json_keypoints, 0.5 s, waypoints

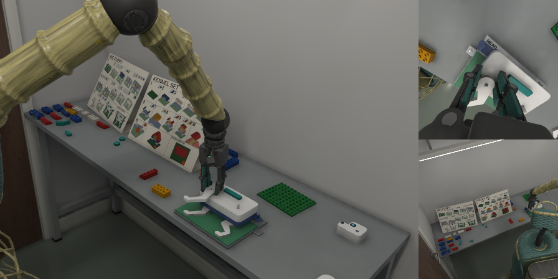R 769 -269 83, 0 0 -100, 57 -82 0, 34. Base. Camera 170 -1220 781, 47 77 -43, 86 -51 3
{"arm": {"points": [770.0, -268.2, 203.4, 753.9, -246.5, 83.4, 785.1, -291.1, 83.4]}, "base": [0.0, 0.0, 0.000]}

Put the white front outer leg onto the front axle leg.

{"arm": {"points": [770.3, -268.7, 203.1, 750.9, -242.2, 83.1, 788.5, -296.0, 83.1]}}
